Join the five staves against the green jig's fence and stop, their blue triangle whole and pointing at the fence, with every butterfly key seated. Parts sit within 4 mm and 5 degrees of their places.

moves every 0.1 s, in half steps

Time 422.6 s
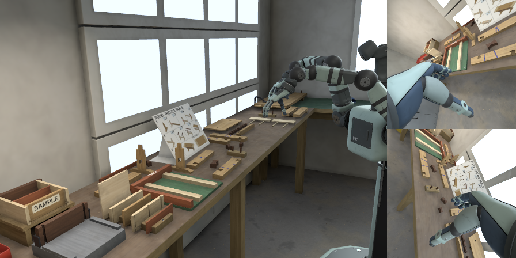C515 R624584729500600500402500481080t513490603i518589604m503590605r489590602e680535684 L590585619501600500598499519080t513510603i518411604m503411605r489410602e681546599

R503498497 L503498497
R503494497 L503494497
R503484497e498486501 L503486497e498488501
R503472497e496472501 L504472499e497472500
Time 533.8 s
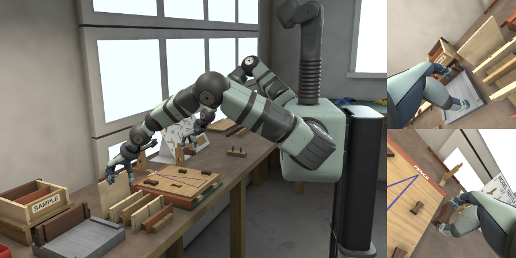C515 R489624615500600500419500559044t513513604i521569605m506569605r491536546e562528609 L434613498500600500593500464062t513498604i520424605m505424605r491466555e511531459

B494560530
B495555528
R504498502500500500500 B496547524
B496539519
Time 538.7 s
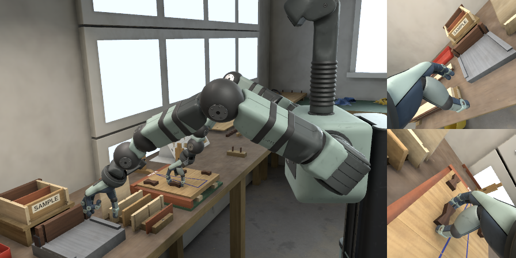C515 R476646575501600499415501552048t513510604i521570605m505571605r491536546e538541572 L433613453500600500596500474062t513498604i520424605m505424605r491466555e514531417

R502492499t500498500i500503500m500503500
R503476497501500502500t500495500i500505500m500506500r500499503
R505456496503500503500t499495500i500503500m500504500r500499504
R513434491t499494500i499505500m500505500r500499504e528464502
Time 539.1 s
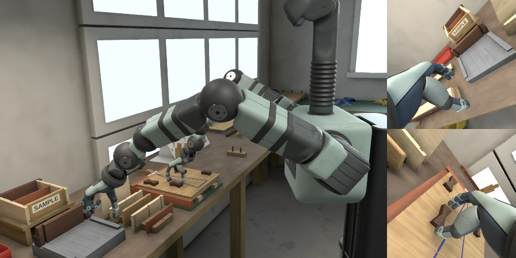C515 R476641575500600499415500552056t513506604i521575605m505576605r491535549e540538572 L433614453500600500596500474062t513498604i520424605m505424605r491466555e514531417

R525422483t499493500i499507500m500507500r500499505
R537418476t500492500i499510500m500510500
R545422472t500491500i500508500m500511500r500499504
R537436476m500506500
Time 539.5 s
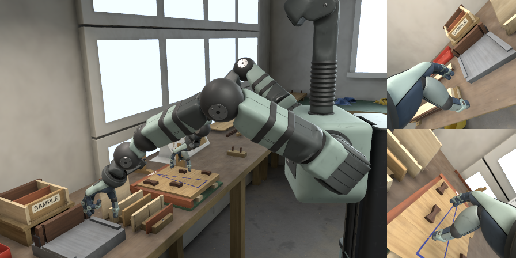C515 R483625571499600500415500552077t513496605i520585605m506586605r491534554e551527573 L433613453500600500596500474062t513498604i520424605m505424605r491466555e514531417

R527454482i500501500m500502500
R515476490m500499500
R506492495i500499500m500498500
Rm500498500
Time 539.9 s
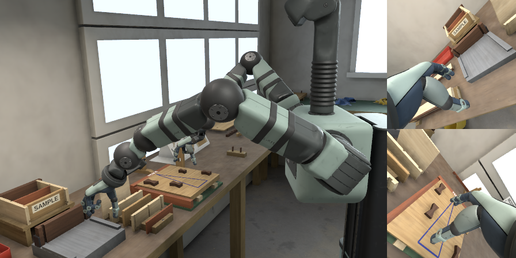C515 R486619569500600500415500552080t513493604i520586605m506587605r491534555e555522572 L433613453500600500596500474062t513498604i520424605m505424605r491466555e514531417

R502498499
hold
hold
hold
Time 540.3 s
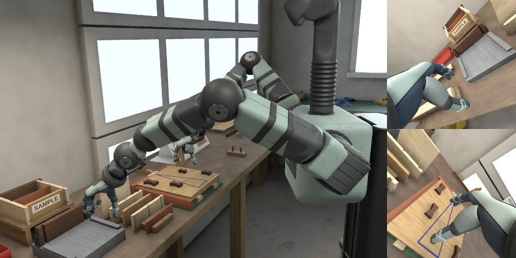C515 R486619569500600500415500552080t513493604i520585605m506586605r491534555e556522572 L433613453500600500596500474062t513498604i520424605m505424605r491466555e514531417

hold
hold
hold
hold
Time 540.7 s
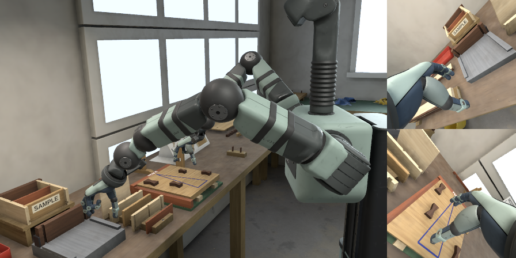C515 R486619569500600500415500552080t513493604i520585605m506586605r491534555e555522572 L433613453500600500596500474062t513498604i520424605m505424605r491466555e514531417

hold
hold
hold
hold
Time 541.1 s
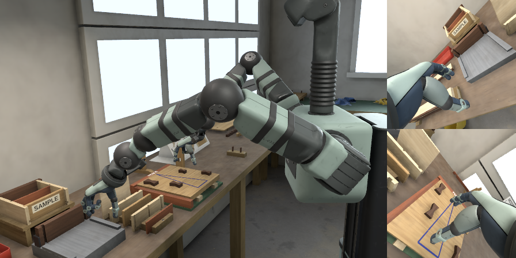C515 R486619569500600500415500552080t513493604i520585605m506586605r491534555e555522572 L433613453500600500596500474062t513498604i520424605m505424605r491466555e514531417

done
